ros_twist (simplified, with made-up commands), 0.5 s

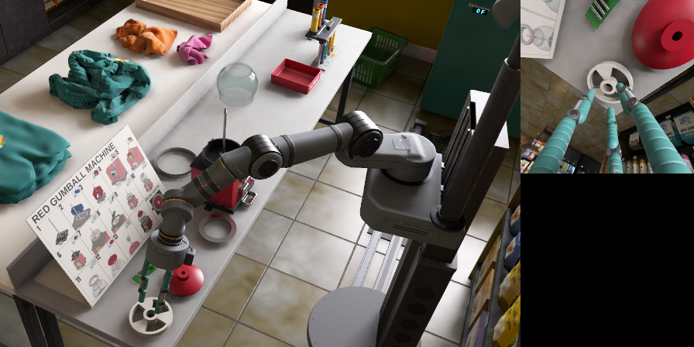R 634 465 72, 12 34 -93, -33 -88 -36, 50. Base. Camera 240 1260 1362, 13 -72 -68, -96 -25 8

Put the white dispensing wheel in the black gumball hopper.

twist: {linear: {x: 0.009, y: 0.017, z: -0.082}, angular: {x: 0.00, y: 0.01, z: -0.01}}
gripper: {position: 0.050}
cmd_vel: {linear: {x: 0.000, y: 0.000}, angular: {z: 0.000}}
